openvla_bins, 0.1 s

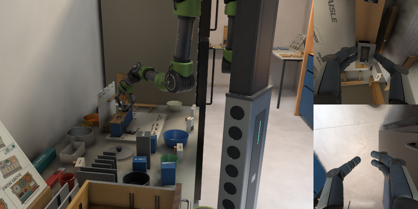R 580 -127 1896, 1 95 32, -98 -5 17, 23, tips 0 -21 146, 12 20 147, -12 20 147. L -182 8 1579, -12 89 44, -98 -18 9, 36, tips 0 27 146, 12 -26 147, -12 -27 147. Base. Camera 640, 0 -95 -32

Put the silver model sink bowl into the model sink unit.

128 128 128 128 128 128 48 128 128 128 128 128 128 128 128 128 128 129 128 128 128 128 66 128 128 128 128 128 128 128 128 128 128 128 128
